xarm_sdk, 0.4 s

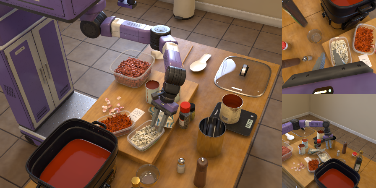R 855 -347 192, -15 -36 -92, -97 24 6, 32. Camera 1299 -1213 1329, -37 62 -69, 88 48 -4
arm.set_servo_cartesian([855.4, -346.7, 192.2, 176.0, -22.8, -102.1])
arm.set_gripper_position(246)

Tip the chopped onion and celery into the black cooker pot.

arm.set_servo_cartesian([843.4, -371.1, 170.0, 175.7, -22.1, -106.5])
